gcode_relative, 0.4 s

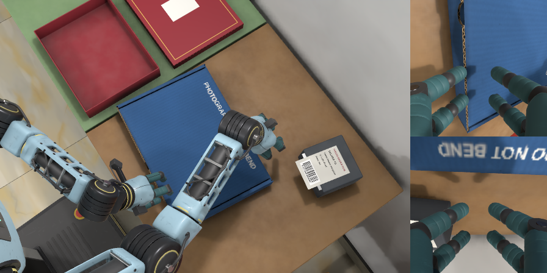R 680 -183 98, 45 -9 -89, 14 99 -3, 20, tips 19 -18 131, 19 18 131, -19 17 131, -19 -18 131. L 388 -119 78, 54 -9 -84, 83 -14 55, 26, tips 19 21 131, 19 -21 131, -19 -20 131, -19 20 131. Base. Camera 331 -358 1221, 19 23 -95, 79 -61 1

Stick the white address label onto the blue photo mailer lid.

T1 G91 G1 X-11.5 Y-13.2 Z14.2 A-7.5 B-2.1 C10.5 S19.9
T2 G91 G1 X15.9 Y10.4 Z26.0 A-3.8 B2.7 C1.4 S25.1
